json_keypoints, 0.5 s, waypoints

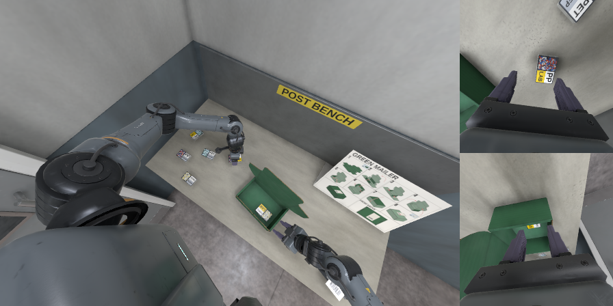R 355 -138 127, -3 50 -87, -100 -5 0, 44. L 442 285 100, 0 -2 -100, 65 76 -1, 75. Base. Camera 199 45 941, 26 30 -92, 76 -65 0
{"right": {"points": [358.7, -197.7, 231.3, 387.4, -136.0, 127.4, 323.6, -139.3, 127.4]}, "left": {"points": [441.9, 287.1, 219.8, 473.3, 321.5, 99.3, 411.7, 248.6, 100.3]}, "base": [0.0, 0.0, 0.000]}

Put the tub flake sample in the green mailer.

{"right": {"points": [358.6, -198.0, 231.3, 387.2, -136.2, 127.4, 323.4, -139.6, 127.5]}, "left": {"points": [465.0, 302.7, 212.0, 493.8, 341.8, 92.3, 437.3, 264.9, 91.6]}, "base": [0.1, 0.1, 0.000]}
